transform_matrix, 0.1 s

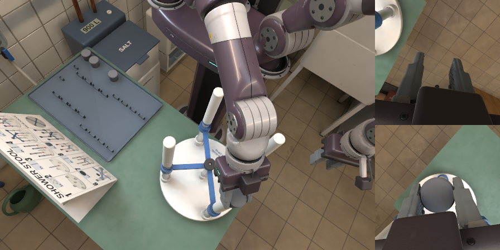R 450 323 418, 26 34 -90, 80 -61 0, 41. L 191 476 334, 0 0 -100, -38 93 0, 36. Base. Camera 617 243 968, -39 -18 -90, -60 79 10
right matrix: 0.548 0.795 0.259 0.450 0.720 -0.606 0.337 0.323 0.425 0.002 -0.905 0.418; gripper: 0.041
left matrix: -0.925 -0.380 0.000 0.191 -0.380 0.925 0.002 0.476 -0.001 0.002 -1.000 0.334; gripper: 0.036
base: 0.000 0.000 0.000

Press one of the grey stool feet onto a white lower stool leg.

right matrix: 0.550 0.795 0.255 0.449 0.724 -0.606 0.329 0.323 0.416 0.003 -0.909 0.407; gripper: 0.031
left matrix: -0.925 -0.380 0.000 0.192 -0.380 0.925 0.002 0.476 -0.001 0.002 -1.000 0.334
